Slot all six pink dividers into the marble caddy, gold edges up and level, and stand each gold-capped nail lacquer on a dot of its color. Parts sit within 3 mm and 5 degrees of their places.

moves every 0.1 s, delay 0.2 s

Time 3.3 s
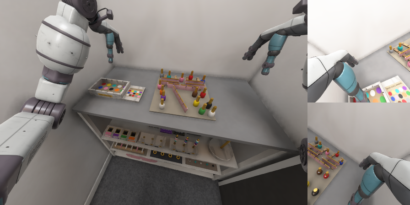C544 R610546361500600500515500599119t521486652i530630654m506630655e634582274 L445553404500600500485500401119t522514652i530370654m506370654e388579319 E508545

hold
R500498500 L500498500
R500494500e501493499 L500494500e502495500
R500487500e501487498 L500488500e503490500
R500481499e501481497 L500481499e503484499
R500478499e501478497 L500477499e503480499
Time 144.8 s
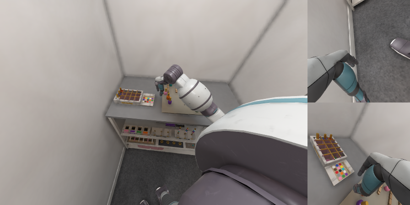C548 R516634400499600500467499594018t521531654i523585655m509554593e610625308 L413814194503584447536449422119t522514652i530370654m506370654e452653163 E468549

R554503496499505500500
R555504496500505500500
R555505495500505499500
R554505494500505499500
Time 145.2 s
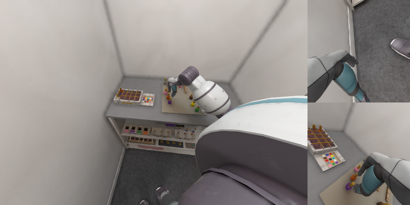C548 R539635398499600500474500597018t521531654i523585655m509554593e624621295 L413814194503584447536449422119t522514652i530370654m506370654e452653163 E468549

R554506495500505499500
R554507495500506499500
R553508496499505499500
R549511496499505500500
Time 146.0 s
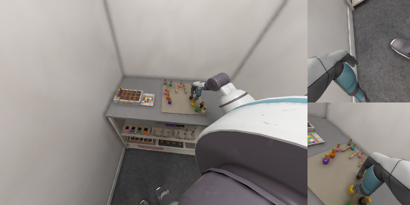C548 R580642394499600500487500599018t521531654i523585655m509554593e633620269 L413814194503584447536449422119t522514652i530370654m506370654e452653164 E468549

hold
hold
R500510499t500505500i500497500
R501519498t500506500i500495500
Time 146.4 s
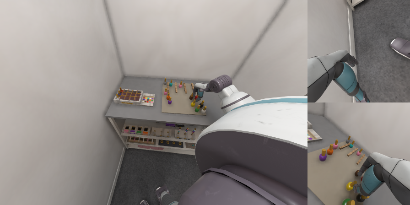C548 R583643393500600500488500599018t521531654i523585655m509554593e634620269 L414814194503584447536449422119t522514652i530370654m506370654e452653163 E468549

R501519497t500506500
R500512499t500506500i501495500
R500507500t500505500i501495500
Rt500505500i501495500
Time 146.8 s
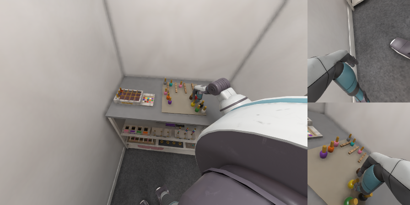C548 R583649393500600500488500599010t521537654i523581655m509554593e632622266 L413814194503584447536449422119t522514652i530370654m506370654e452653163 E468549

R500501500t500506500i500495500
Rt500506500i500495500
Rt500503499i500498499
Rt501507497i501493497m500500498
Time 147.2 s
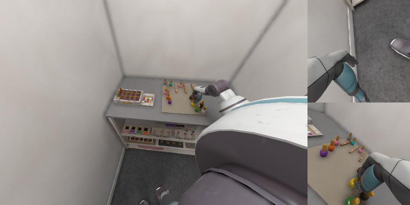C548 R583651393500600500488500599003t521542654i524576655m509554593e632622266 L413814194503584447536449422119t522514652i530370654m506370654e452653164 E468549

R500500500t501511496i502489496m500499496
R500497500t501513496i502487496
R500493500m500500496
R499489501m500500496
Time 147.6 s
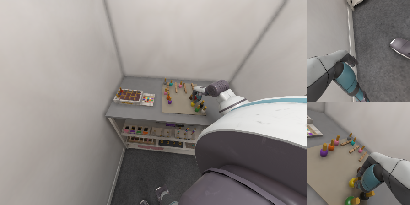C548 R583651393500600500488500599000t521544653i524575654m509554590e632622266 L413814194503584446536449422119t522514652i530370654m506370654e452653163 E468549

R494484502m500500496
R487479503500499500500m500500496
R473477506500497500500
R461477509500496500500m500500496
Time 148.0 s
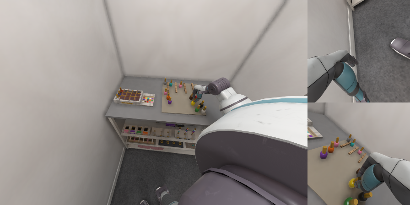C548 R581645393500600500488500599000t521544653i524574654m509554586e633621269 L413814194503584447536449422119t522514652i530370654m506370654e452653164 E468549

R453479512500495500500
R449482512500495500500m500500496
R448486512500495500500
R448488512500495501500
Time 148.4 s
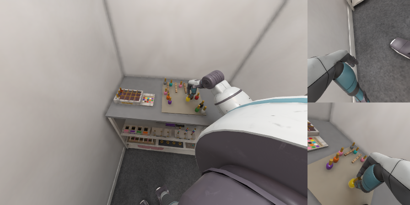C548 R565636397500600500482500598000t521544653i524574654m509554581e631619285 L413814194503584446536449422119t522514652i530370654m506370654e452653164 E468549

R448489512500494501500m500502499
R448490512500494501500
R448491512501495501500
R447492512501495501500
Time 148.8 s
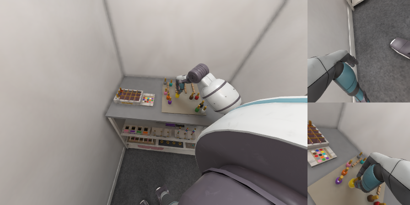C548 R542631402500600500474500597001t521544653i524574654m509555579e623618303 L413814194503584446536449422119t522514652i530370654m506370654e452653164 E468549

R447493512501494501500
R447493513500494501500
R447495513500495501500
R447496512501495501500
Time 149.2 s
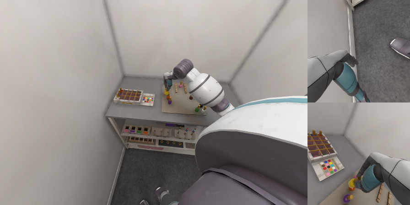C548 R520628408500600501466499594001t521544653i524574654m509556579e609619318 L413814194503584446536449422119t522514652i530370654m506370654e452653164 E468549

R447496512501494501500
R447496512501494501500
R447498512501495500500
R447499512501495500500
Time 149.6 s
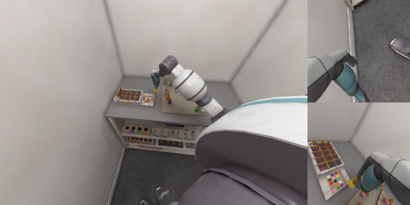C548 R498626413499600501459499591001t521544653i524574654m509556579e591620330 L413814194503584446536449422119t522514652i530370654m506370654e452653163 E468549

R447499512500494501500
R447500513500494501500
R447502512501495501500
R447503512501495501500
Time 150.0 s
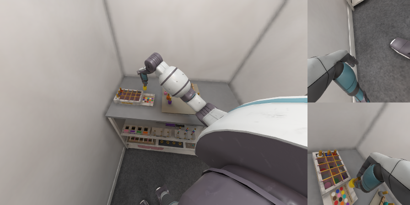C548 R475626419500600500452499588001t521544653i524574654m509556579e572620339 L413814194503584446536449422119t522514652i530370654m506370654e452653163 E468549

R448505512501495501500
R448507513501495501500
R450513512501495501500
R454516511501495501500
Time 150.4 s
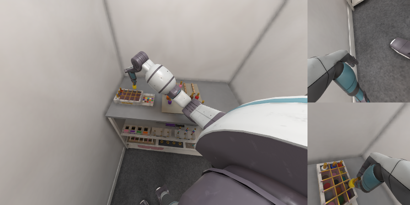C548 R453627424499600501445499584001t521544653i524574654m509556579e553618344 L413814194503584446536449422119t522514652i530370654m506370654e452653164 E468549

R468519507
R482519504501498501500
R494513502
R499505501
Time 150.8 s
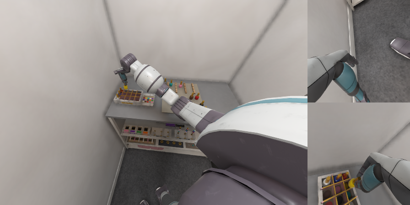C548 R436634428499600501440499580001t521544653i524574654m509556579e541617345 L414814194503584446536449422119t522514652i530370654m506370654e452653163 E468549

hold
hold
hold
hold
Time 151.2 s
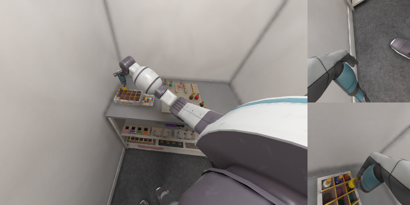C548 R434636429498600502440498580001t521544653i524574654m509556579e541617345 L413814194503584447536449422119t522514652i530370654m506370654e452653164 E468549

R502501498
R502504496
R502509497
R500513499
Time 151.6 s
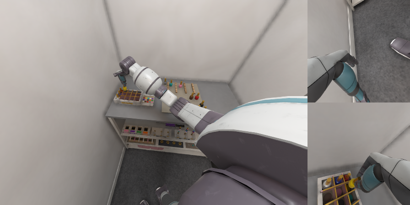C548 R435636428498600502440497580001t521544653i524574654m509556579e541618344 L413814194503584447536449422119t522514652i530370654m506370654e452653163 E468549

R500519500
R500523500
R500521500
R500514500
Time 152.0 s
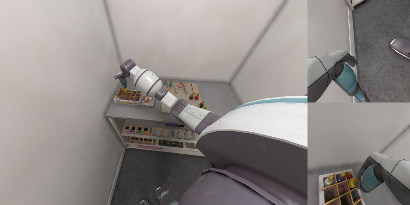C548 R435643428498600502440498580001t521544653i524574654m509556579e542621342 L414814194503584446536449422119t522514652i530370654m506370654e452653163 E468549

R500507500
R500504500
hold
hold
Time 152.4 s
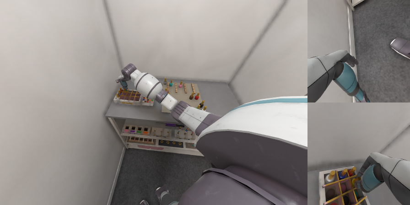C548 R435648428498600502440497580001t521544653i524574654m509556579e542622341 L413814194503584447536449422119t522514652i530370654m506370654e452653163 E468549

hold
Rt501506498i501494498
Rt500499500i500499500
Ri500501500
hold
R500501500t500499500i500501500
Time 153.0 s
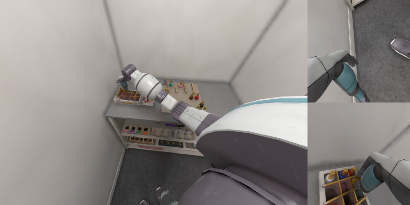C548 R435648428498600502440497580003t521542653i524575655m509556579e542622341 L413814194503584447536449422119t522514652i530370654m506370654e452653163 E468549

R500500500i500501500
R500496499t500495500i499505500m500500501
R500489500t500490500i498510500m500501504
R500482500i499509500m500498508
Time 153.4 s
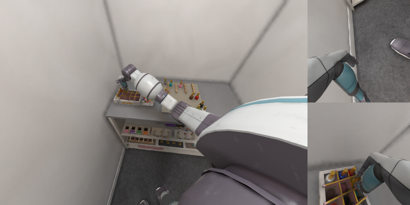C548 R435648428498600502440498580005t521541653i524577655m509556579e542622341 L414814194503584446536449422119t522514652i530370654m506370654e452653163 E468549

R502477501i499505500m500498510
R513477503500502499500i500501500
R527480506500503499500i500499500m500501504
R541486509499505500500m500500503
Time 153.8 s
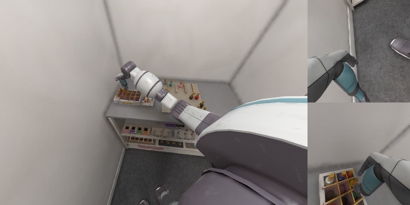C548 R436641428498600502440497580018t521532653i522586655m509554588e543619343 L414814194503584447536449422119t522514652i530370654m506370654e452653164 E468549

R549490511499506500500
R553493511499506500500m500500502
R552495511500505500500
R552497511500506500500m500500501
